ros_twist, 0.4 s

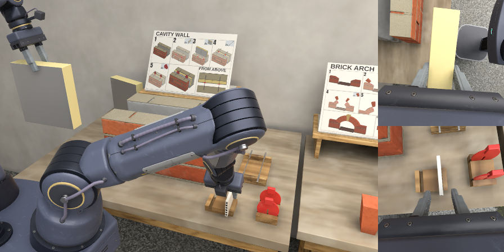R 472 -397 111, 50 3 -86, 6 -100 0, 41. L 435 262 474, 2 -32 -95, -100 -7 0, 45. Base. Camera -339 -636 766, 82 37 -44, 41 -91 -2

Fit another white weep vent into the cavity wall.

right_twist: {linear: {x: 0.035, y: 0.003, z: -0.101}, angular: {x: 0.01, y: 0.03, z: 0.02}}
right_gripper: {position: 0.034}
left_twist: {linear: {x: 0.000, y: 0.000, z: 0.000}, angular: {x: 0.00, y: 0.00, z: 0.00}}
left_gripper: {position: 0.038}
cmd_vel: {linear: {x: 0.000, y: 0.000}, angular: {z: 0.000}}
